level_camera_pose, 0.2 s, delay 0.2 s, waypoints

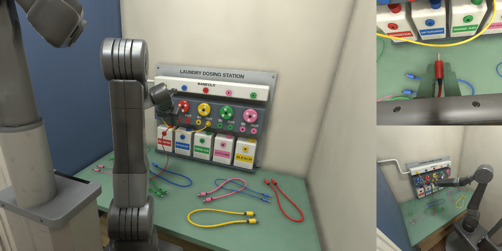R -57 355 992, 22 77 60, 94 0 -35, 11. Base. Camera 663, 1 35 94, 100 -4 0
R486589498522577560594500465011 B500500500

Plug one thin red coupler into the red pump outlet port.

R496596523522577560594500465000 B501500500
